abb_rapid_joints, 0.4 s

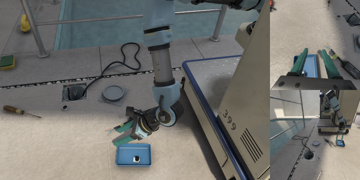R joints 3 73 35 111 -133 65 -32, 716 12 83, 64 -23 -73, -34 -94 0, 46. Torso joints 58. Camera 732 448 759, -12 -70 -71, -99 17 0
MoveAbsJ [3.2,73.4,34.6,111.1,-132.7,64.6,-31.7], vmax, fine, tool0;
g_MoveTo 46.0;
Set_torso [58.1];

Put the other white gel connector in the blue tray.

MoveAbsJ [8.1,74.1,32.9,100.5,-127.4,59.3,-36.8], vmax, fine, tool0;
